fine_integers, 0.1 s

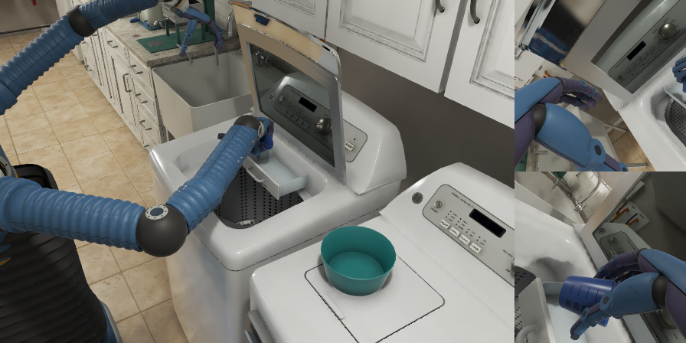R 879 -245 996, 31 22 -93, 67 64 38, 65, tips 15 0 144, 23 81 142, 6 81 143, -11 80 138. L 778 -18 1288, 0 0 -100, -100 0 0, 116, tips 15 27 139, 23 -111 142, 6 -111 142, -11 -111 137. Camera 159 -1416 1848, 42 70 -58, 86 -52 0
87945,-24465,99604,11621,26562,4890,6549,1491,25,14382,2280,8062,14246,568,8085,14257,-1072,8031,13795,77777,-1800,128848,22221,-22198,-41,11620,1506,2677,13883,2305,-11078,14221,600,-11080,14210,-1055,-11150,13747

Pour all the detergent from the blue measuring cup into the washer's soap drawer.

88249,-24539,99351,12907,26522,6237,5059,1475,1623,14606,2175,6677,14014,576,7179,14039,-1058,7647,13744,77765,-1799,128863,22215,-22203,-47,11620,1506,2677,13883,2305,-11078,14221,600,-11080,14211,-1055,-11149,13747
